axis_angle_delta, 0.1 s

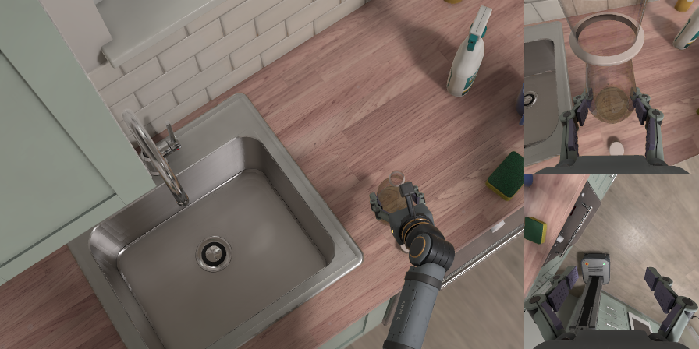R 642 -216 1205, 0 0 -100, 0 -100 0, 106. L 511 343 1018, 62 44 -65, 59 -81 1, 65. Camera -28 311 2549, 31 19 -93, 32 -94 -8

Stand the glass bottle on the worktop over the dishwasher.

right position: 0.0 0.0 0.0
left position: 0.0 -0.1 0.1; rotation: 0.39 -0.89 0.21 0.1; gripper: 10.5
